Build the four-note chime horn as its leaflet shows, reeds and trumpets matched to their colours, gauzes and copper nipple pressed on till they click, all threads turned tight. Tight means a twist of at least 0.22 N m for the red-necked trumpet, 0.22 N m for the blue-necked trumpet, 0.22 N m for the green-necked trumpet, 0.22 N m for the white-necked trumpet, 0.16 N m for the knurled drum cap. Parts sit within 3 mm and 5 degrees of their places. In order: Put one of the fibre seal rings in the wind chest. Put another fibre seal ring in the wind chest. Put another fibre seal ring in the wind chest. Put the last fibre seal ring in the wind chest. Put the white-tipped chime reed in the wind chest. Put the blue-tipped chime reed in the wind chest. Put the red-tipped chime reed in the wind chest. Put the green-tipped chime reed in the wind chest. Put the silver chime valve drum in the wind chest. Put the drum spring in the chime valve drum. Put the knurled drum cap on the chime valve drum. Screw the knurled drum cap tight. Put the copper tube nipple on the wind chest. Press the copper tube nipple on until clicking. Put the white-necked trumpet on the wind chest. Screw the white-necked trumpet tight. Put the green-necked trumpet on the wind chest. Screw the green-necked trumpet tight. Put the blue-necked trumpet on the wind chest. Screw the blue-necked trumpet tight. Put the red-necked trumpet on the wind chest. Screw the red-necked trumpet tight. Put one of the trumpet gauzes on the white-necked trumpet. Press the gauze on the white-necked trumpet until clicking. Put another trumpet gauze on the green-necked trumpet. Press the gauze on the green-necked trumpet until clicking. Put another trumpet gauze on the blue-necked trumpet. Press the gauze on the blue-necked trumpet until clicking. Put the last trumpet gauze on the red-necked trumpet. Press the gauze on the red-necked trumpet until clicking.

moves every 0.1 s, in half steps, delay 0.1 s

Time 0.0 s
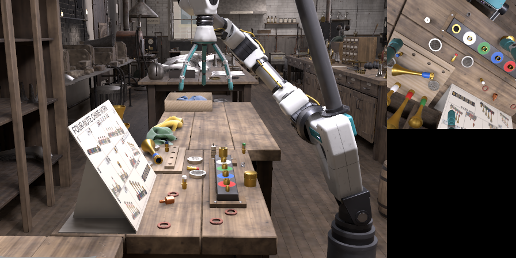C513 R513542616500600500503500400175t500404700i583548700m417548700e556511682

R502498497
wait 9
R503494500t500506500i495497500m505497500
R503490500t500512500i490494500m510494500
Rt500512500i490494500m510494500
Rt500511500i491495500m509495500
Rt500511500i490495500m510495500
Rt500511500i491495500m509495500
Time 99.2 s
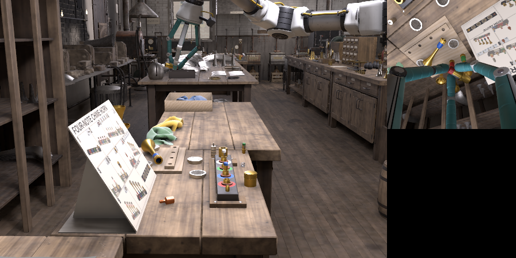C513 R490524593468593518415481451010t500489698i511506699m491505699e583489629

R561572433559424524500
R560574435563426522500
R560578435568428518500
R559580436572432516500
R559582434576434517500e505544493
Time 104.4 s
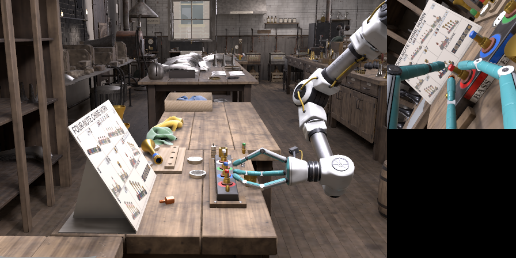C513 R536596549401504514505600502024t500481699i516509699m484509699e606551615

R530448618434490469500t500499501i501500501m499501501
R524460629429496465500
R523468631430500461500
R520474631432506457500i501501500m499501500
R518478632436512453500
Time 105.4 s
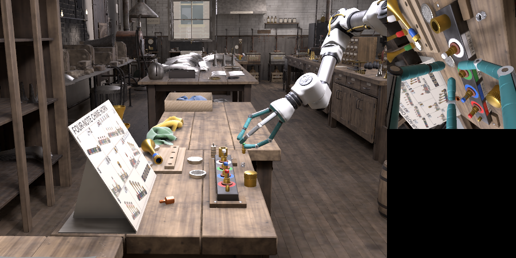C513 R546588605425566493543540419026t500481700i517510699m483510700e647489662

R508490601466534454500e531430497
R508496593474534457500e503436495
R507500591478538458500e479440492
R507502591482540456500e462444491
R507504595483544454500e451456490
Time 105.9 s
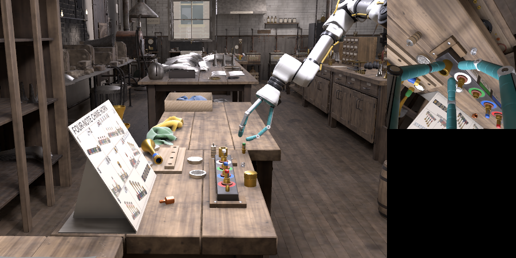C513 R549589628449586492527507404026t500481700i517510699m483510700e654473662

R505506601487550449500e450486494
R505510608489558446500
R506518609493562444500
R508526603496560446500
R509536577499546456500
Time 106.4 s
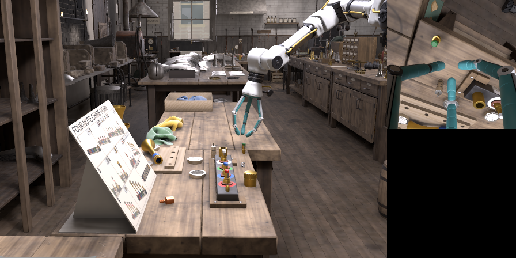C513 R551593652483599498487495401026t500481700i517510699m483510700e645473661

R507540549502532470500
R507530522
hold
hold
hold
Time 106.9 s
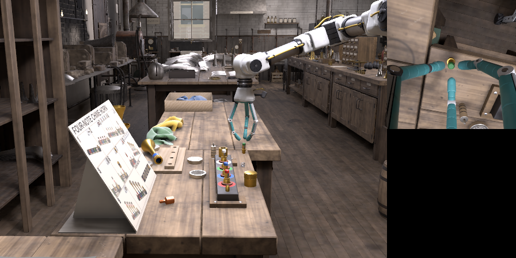C513 R553599662500600499468499405026t500481700i517510699m483510700e640495661

hold
R503512500
R503528500502500501500
R504538498
R502536497
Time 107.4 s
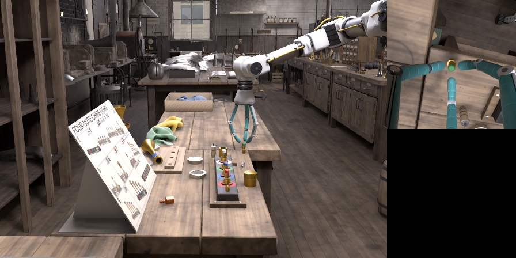C513 R553603662500600500468500405026t500481700i517510699m483510700e640496660

R502524497
hold
hold
hold
Rt500503500i498499500m503498500
Rt500505500i496498500m505497500
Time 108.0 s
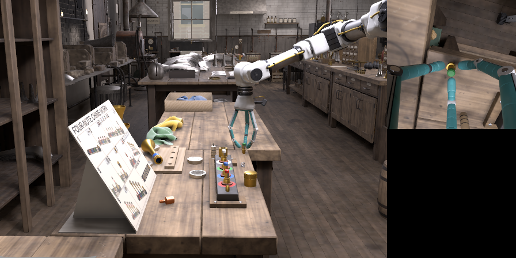C513 R553607661500600500468500405026t500481700i517510699m483510700e640500660

Rt500506500i496498500
Rt500506500i496498500m505497500
Rt500505500i496498500m505497500
Rt500506500i496498500m505497500
Rt500501500i496497500m501499500
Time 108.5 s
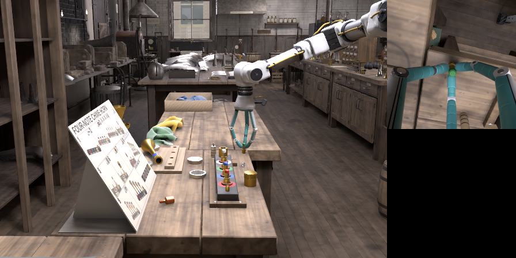C513 R553607661500600500468500405011t500489700i512507700m490506700e640500660

Rt500504498i495497498m506497497
Rt500508497i490494496m511493495
Rt500511496i488493495m513492494
R501492498t500508497i491495496m510494496
R501472496
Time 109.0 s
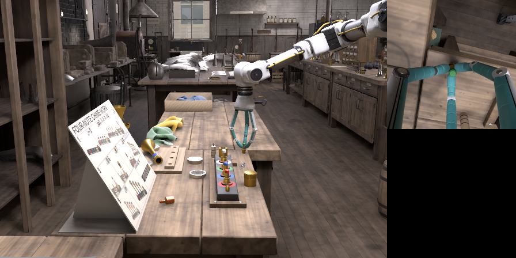C513 R553607662500600500468500405008t500491699i511506700m491505699e640500660

R499448487500498500500i490494496
R490430459500492500500m511494496
R478424426500484500500
R469430398500476500500i489494496
R465440385500474500500t500508497
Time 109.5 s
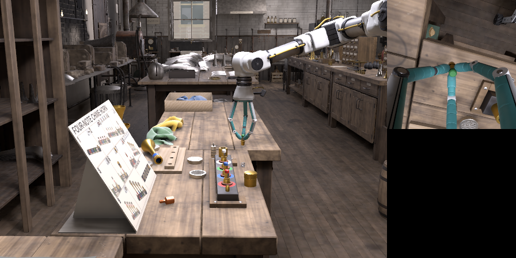C513 R550595654500600500474500403009t500491699i511506699m491505699e640496660

R463448379500472500500i489493495m512494495
R462454376500472500500
R459460374500472500500i488493495m512493495
R460466372498472499500
R460470372498470499500
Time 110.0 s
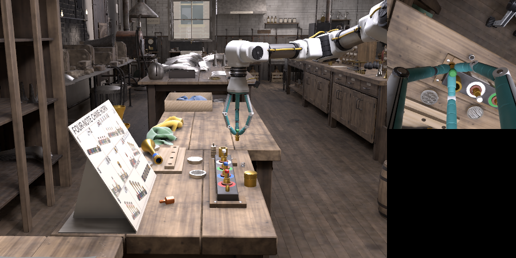C513 R542585627500600500495500400008t500491699i511506699m492505699e631510656

R460476372500470500500
R458484371500470500500
R460494369500470500500
R461512375500472500500
R465528385500474500500t500509497i487492495m513493495
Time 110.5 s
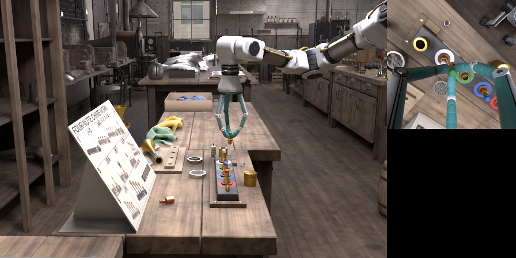C513 R533582599500600500518500402008t500491699i510506699m491505699e614525643

R477544418500482500500m514493495
R489550453500490500500m514493494
R498538482i486492494
hold
hold
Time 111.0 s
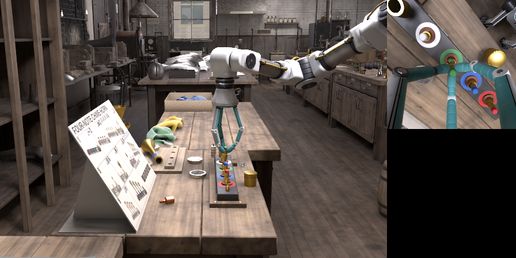C513 R528591585501600500528500404008t500491699i511506699m492505699e605532633

hold
hold
R500502500497500500500
R499506502496500499500
R499510502
R500512500497496498500
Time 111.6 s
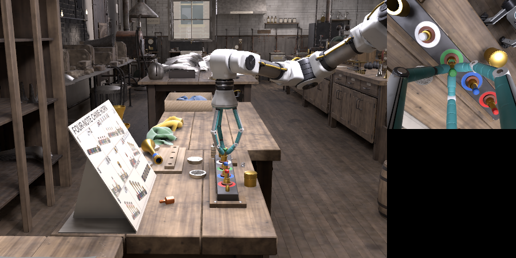C513 R528592586501600498528498404008t500491699i510506699m492505699e606533633

R502514497498486499500
R502516497500476500500
R504518498502478501500
R503518500
R501514498500496500500
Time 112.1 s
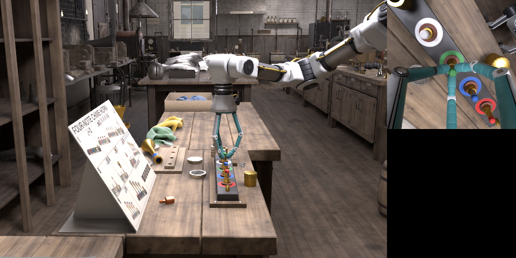C513 R528596586502600498539497408008t500491699i510506699m492505699e606533633

R501506498
hold
hold
Rt500507498i489494496m511495496
Rt500502499i496498499m504498499
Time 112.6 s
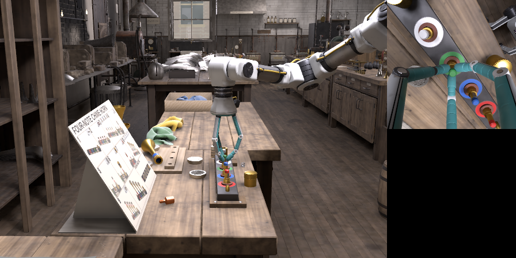C513 R528598586502600498540497408008t500491699i510506699m492505699e606534633

Rt500499500i501500500m499500500
Rt500499500i501501500m499501500
Rt500498500i502501500m499501500
Rt500498500m498501500
Rt500494500i504502500m495503500
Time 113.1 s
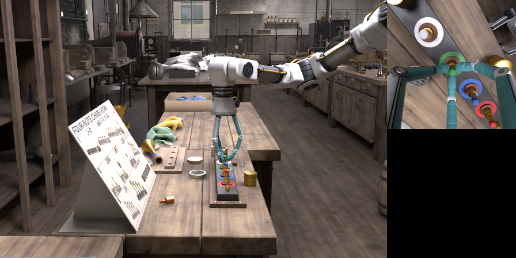C513 R528598586502600498540497408013t500488699i513508700m490506700e606534633

Rt500493500i504502500m494503500
hold
hold
R502494497
R502484497
R502468497
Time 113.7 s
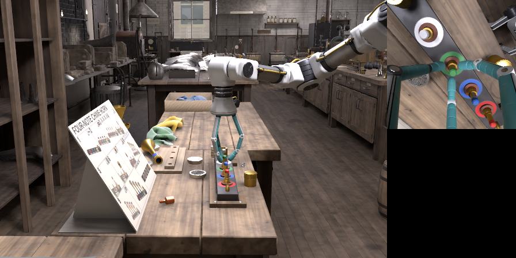C513 R528598586502600498540497408026t500481699i517510700m484509700e606534633

R503450500
R503440500
R501442498
R502452497e490472510
R502470497
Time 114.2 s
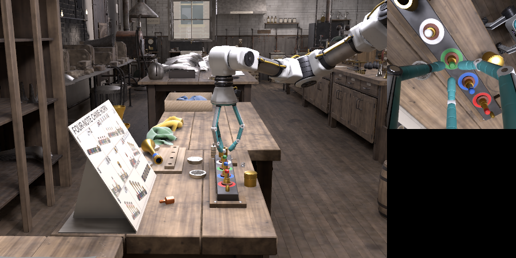C513 R528588586501600498540497408026t500481699i517510700m484509700e605531634

hold
hold
hold
B500499501
B498493510
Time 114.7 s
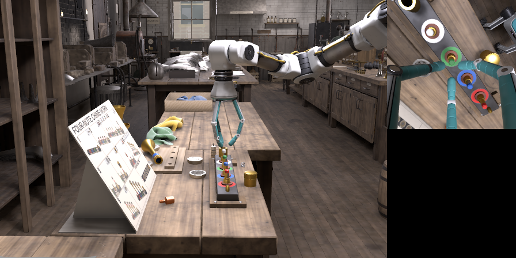C513 R528585586502600498540497408026t500481699i517510700m484509700e604528635

B495481527
B492467544
B490458556
B489455560
R500500510 B490458557
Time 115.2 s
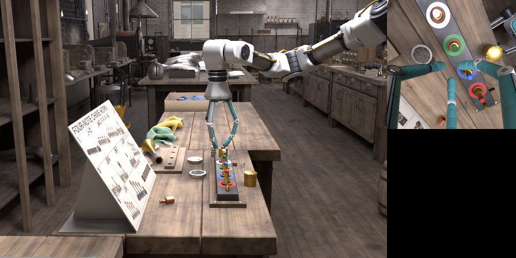C513 R522585580502600498552498415026t500481699i517510700m484510700e593528639

B492467547
B495480530
hold
hold
hold
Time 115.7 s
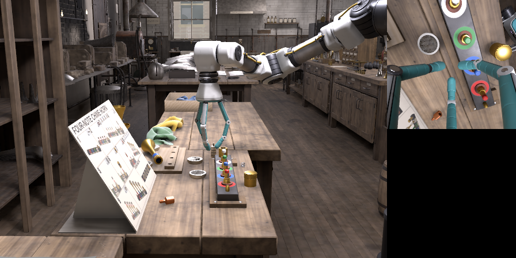C513 R516585577503600498562497421026t500481699i517510700m484509700e577528642

hold
hold
hold
hold
hold
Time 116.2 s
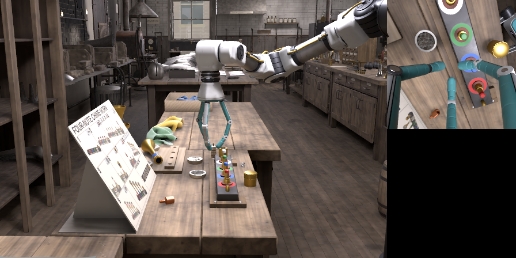C513 R517585576502600499562497421026t500481699i517510700m484509700e578528642

hold
hold
R504486515500504500500t500499500m499501500
R507478539500508500500t500497500i503502500m497502500
R509474575502514501500t500497500
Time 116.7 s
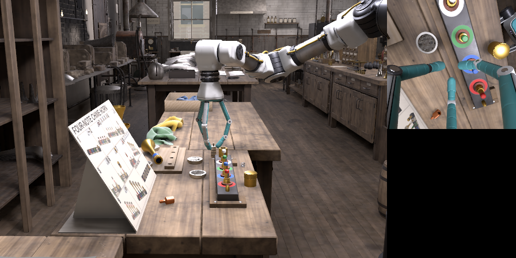C513 R517584578503600498561497421027t500480699i517510700m483510700e578528643

R512480598502518501500i502501500
R513488617502522501500
R513496624502522501500
R512500626502524501500
R511504625502524501500
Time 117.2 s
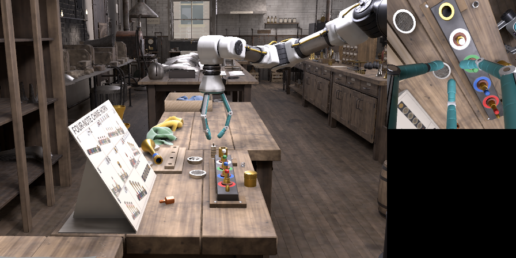C513 R519582601501600499549498413032t500478699i520511700m481511700e587519658

R512508623502524501500
R513512624502524501500
R513516624502524501500
R513522621500522500500
R512530616502522501500
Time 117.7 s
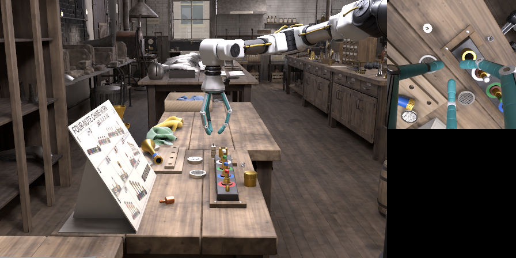C513 R521585629501600499532499405032t500478699i520511700m481511700e600504672

R510538605502520501500
R509546577502514501500
R506546548502508501500
R505532521
R504514505
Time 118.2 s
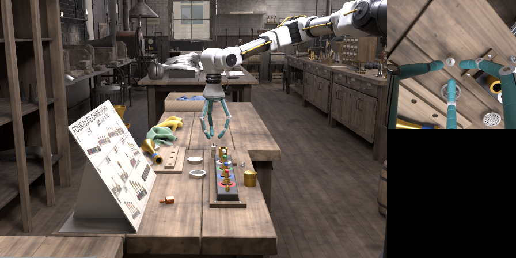C513 R522594647500600500521500402032t500478699i520511700m481511700e606495676

hold
hold
R502516497
R501534498
R503548500
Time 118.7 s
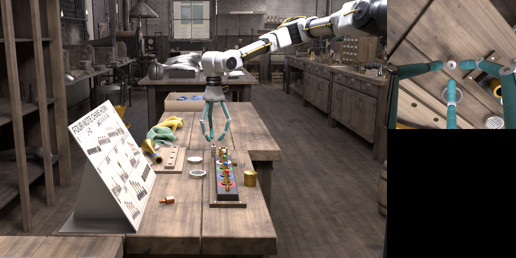C513 R522597647500600500520500402032t500478699i520511700m481511700e606496676

R503544500
R504528498
R504512498
hold
hold
